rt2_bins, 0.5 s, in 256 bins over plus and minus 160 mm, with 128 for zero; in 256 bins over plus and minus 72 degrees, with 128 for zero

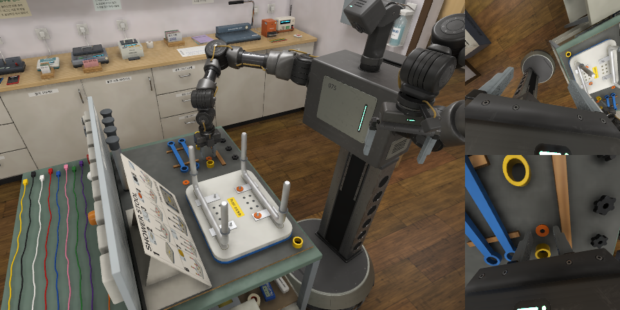R 437 -430 33, 0 0 -100, -99 16 0, 41. L 302 280 437, 0 0 -100, 64 -76 0, 110. Base. Camera 937 553 876, -43 -67 -61, -84 54 -1

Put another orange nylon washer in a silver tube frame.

0 128 128 122 128 128 129 252 128 128 128 128 128 128 0 128 128 128
